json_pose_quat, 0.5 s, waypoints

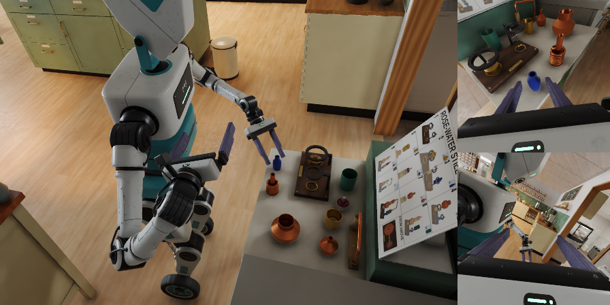R 274 -238 482, 5 100 -7, 95 -3 31, 128. L 442 109 46, 48 -60 -64, -78 -63 0, 64. Base. Camera 472 -871 1050, -16 70 -70, 99 15 -8
{"right": {"position": [0.274, -0.238, 0.482], "rotation": [0.384, -0.443, -0.582, -0.563], "gripper": 0.128}, "left": {"position": [0.442, 0.109, 0.046], "rotation": [0.184, 0.817, -0.392, 0.381], "gripper": 0.064}, "base": [0.000, 0.000, 0.000]}

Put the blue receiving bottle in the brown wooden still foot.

{"right": {"position": [0.273, -0.237, 0.482], "rotation": [0.384, -0.444, -0.581, -0.564]}, "left": {"position": [0.451, 0.097, 0.027], "rotation": [0.183, 0.817, -0.391, 0.381]}}
